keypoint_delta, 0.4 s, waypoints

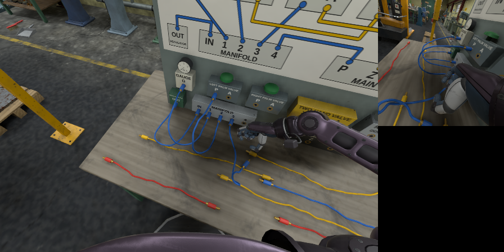R 191 508 265, -32 91 -26, -68 -3 73, 18, tips 14 18 91, 14 61 91, 5 36 62, -9 34 56, -18 33 51. Base. Head 2 56. Camera 1445, 0 83 56, 100 0 0

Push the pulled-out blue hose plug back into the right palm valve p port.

R552587502514506506508506513t500500500i500500500m500500500r500500501l499500501 B500500500
